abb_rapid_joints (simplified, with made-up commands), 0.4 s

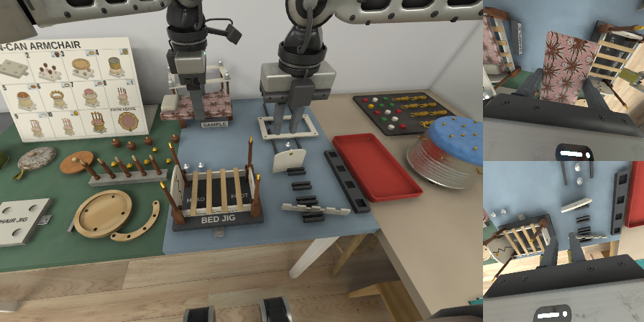R joints 114 37 -107 105 -72 84 65, 420 -134 190, 1 0 -100, -1 -100 0, 22. L joints 107 11 -103 66 -71 88 -38, 523 41 193, -1 0 -100, -100 0 1, 76. Torso joints 372. Base. Head -6 49. Camera 118 -9 443, 66 -7 -75, -11 -99 0
T_ROB_R: MoveAbsJ [114.4,36.7,-106.6,105.4,-72.0,83.6,65.5], v10, fine, tool0;
T_ROB_R: g_MoveTo 22.0;
T_ROB_L: MoveAbsJ [106.7,10.9,-103.4,66.0,-70.7,88.0,-37.5], v10, fine, tool0;
T_ROB_L: g_MoveTo 76.1;
Set_torso [372.4];
Set_base [0.0,0.0,0.0];
Set_head [-6.4,48.7];

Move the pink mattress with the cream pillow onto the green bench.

T_ROB_R: MoveAbsJ [115.4,24.7,-104.5,107.7,-68.9,80.3,78.7], v300, fine, tool0;
T_ROB_L: MoveAbsJ [98.8,9.4,-106.7,62.5,-75.2,80.8,-39.7], v200, fine, tool0;
T_ROB_L: g_MoveTo 72.2;
